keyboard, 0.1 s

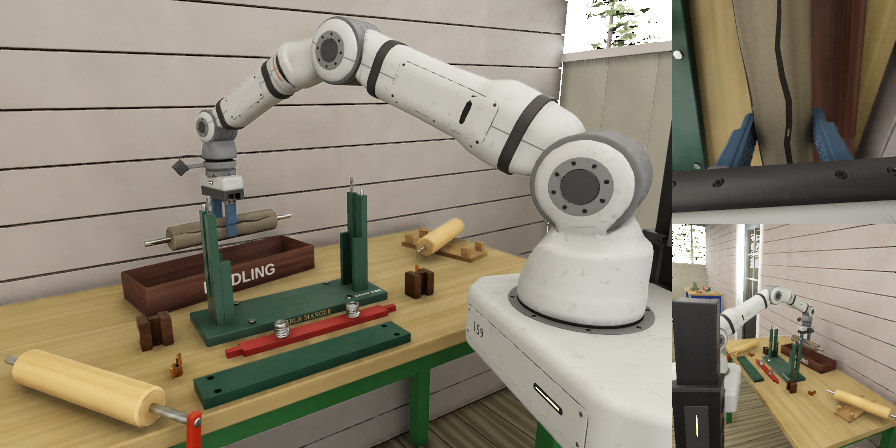R -253 254 999, 0 100 0, -65 0 76, 50. Base. Camera 390, -1 24 97, 100 2 0

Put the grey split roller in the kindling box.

> a3 f8 w4 x10
